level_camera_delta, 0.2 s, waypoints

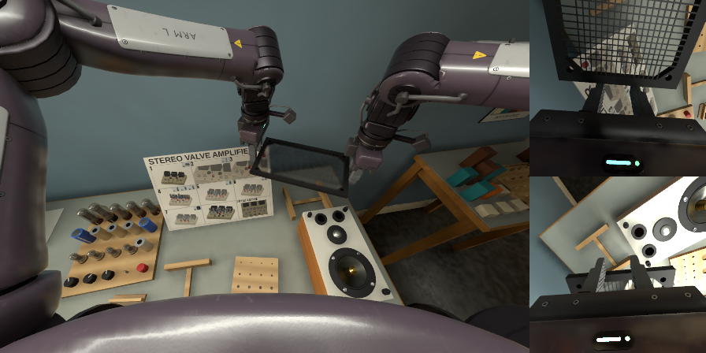R 244 388 306, 3 100 -1, -32 0 -95, 36. L -28 387 393, -3 100 0, -30 0 -95, 36. Base. Head 0 52. Camera 1507, 0 79 61, 100 0 0

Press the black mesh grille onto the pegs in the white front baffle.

R441498457501523504499 L487499501499525497499 B500500500 E499500
